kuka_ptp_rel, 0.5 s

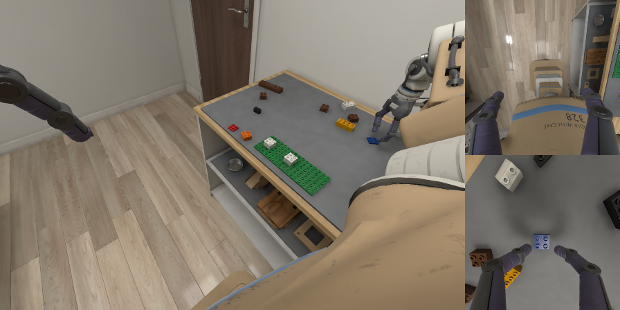R joints 124 67 121 42 48 51 10, 173 -782 50, 0 0 -100, -70 72 0, 37, tips 0 -26 146, 0 27 146. L joints 169 -6 -120 83 -60 81 -90, 279 51 399, 0 0 -100, 0 -100 0, 126, tips 0 75 146, 0 -74 147. Torso joints 444. Base. Head -38 48. Camera 87 -52 511, 53 -41 -74, -62 -79 0

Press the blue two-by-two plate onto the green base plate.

R: PTP_REL {A1 -4.76, A2 1.25, A3 5.33, A4 -0.82, A5 -2.44, A6 -0.75, A7 -1.58}
R: GRIP(24.8)
R: SET_thumb({thumb_x 0.0, thumb_y 2.7, thumb_z 0.0})
R: SET_index({index_x 0.0, index_y -4.2, index_z -0.1})
L: PTP_REL {A1 0.00, A2 0.07, A3 0.03, A4 0.07, A5 -0.02, A6 -0.04, A7 0.01}
